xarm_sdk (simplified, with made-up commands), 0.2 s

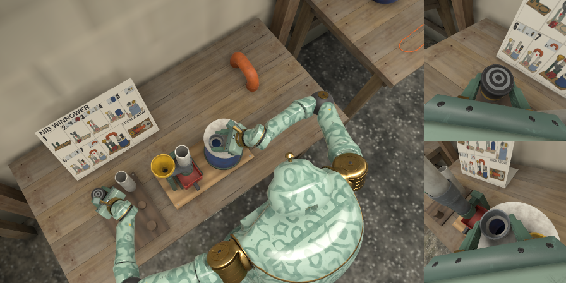R 475 3 207, 55 50 -67, 67 -74 -1, 59. L 592 499 85, 74 31 -60, 39 -92 0, 55. Base. Camera 111 283 1495, 27 -19 -94, -57 -82 0
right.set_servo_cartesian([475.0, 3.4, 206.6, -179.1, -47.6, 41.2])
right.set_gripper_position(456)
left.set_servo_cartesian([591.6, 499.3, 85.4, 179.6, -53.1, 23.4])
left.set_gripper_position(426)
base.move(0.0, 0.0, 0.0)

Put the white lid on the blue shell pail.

right.set_servo_cartesian([475.0, 3.3, 204.5, -179.3, -47.3, 41.6])
right.set_gripper_position(324)
left.set_servo_cartesian([592.0, 499.4, 84.8, 179.6, -53.1, 23.5])
left.set_gripper_position(307)
